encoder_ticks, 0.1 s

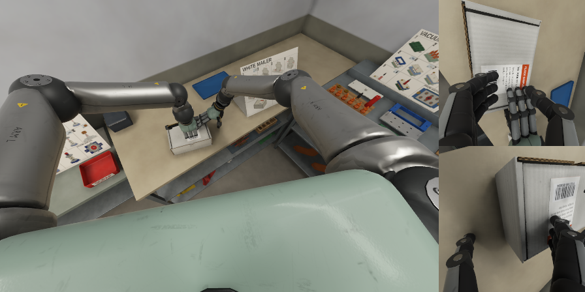R joints 77 11 -118 48 -40 30 43, 636 -42 61, -4 45 -89, -8 89 45, 126, tips 0 -75 145, 23 73 147, 0 74 147, -23 74 146. L joints 86 16 -111 91 -64 -27 -9, 584 61 138, 38 4 -93, 92 12 38, 48, tips 0 33 145, 23 -32 147, 0 -32 146, -23 -32 147. Torso joints 913. Base. Head -11 62. Camera 117 -13 770, 46 -9 -88, -18 -98 0
2919,2174,710,2590,1593,2385,2543,126,0,-75,145,23,73,147,0,74,147,-23,74,146,3021,2230,787,3086,1315,1743,1951,48,0,33,145,23,-32,147,0,-32,146,-23,-32,147,913,0,0,2048,1927,2752

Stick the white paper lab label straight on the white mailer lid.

2918,2165,704,2582,1586,2378,2548,117,0,-76,144,23,71,147,0,70,148,-23,66,149,3012,2214,783,2962,1366,1786,1846,48,0,34,145,23,-31,147,0,-33,146,-23,-32,147,912,0,0,2048,1927,2752
